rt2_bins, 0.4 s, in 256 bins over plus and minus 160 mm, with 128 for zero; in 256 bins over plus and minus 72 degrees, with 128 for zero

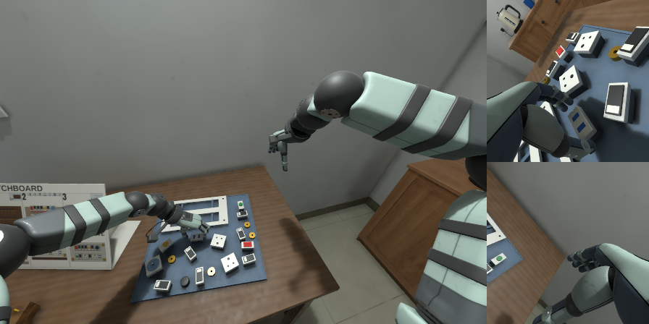R 511 -233 1127, 0 0 -100, 100 0 0, 81, tips 13 -10 103, 18 89 104, 3 90 105, -11 90 102. L 506 64 834, 0 0 -100, 13 99 0, 55, tips 13 -5 105, 20 -73 105, 5 -73 105, -9 -34 56. Base. Camera 139 -23 1413, 78 -21 -59, -26 -97 0

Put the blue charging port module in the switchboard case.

0 128 128 128 128 128 128 0 128 128 128 128 128 128 128 128 128 128 128 128 128 128 116 128 128 128 83 128 128 128 128 129 128 128 129 128 128 128 128 128 128 128
